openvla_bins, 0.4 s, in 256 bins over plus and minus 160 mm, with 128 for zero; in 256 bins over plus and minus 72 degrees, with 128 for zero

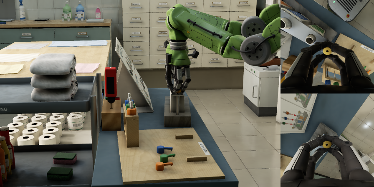R 157 -78 1756, 1 97 26, 84 -15 52, 0, tips 19 -5 146, 18 1 145, -18 3 146, -18 -3 146. L 138 -16 1524, 1 97 26, 48 22 -85, 0, tips 18 5 146, 18 -5 146, -18 -5 145, -18 5 145. Base. Camera 519, -1 -97 -26

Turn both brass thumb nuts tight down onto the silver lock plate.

128 128 128 129 211 150 0 128 128 128 128 128 128 128 128 128 128 128 128 128 128 128 129 209 149 1 128 128 128 128 128 128 128 128 128 128 128 128 128 128 128
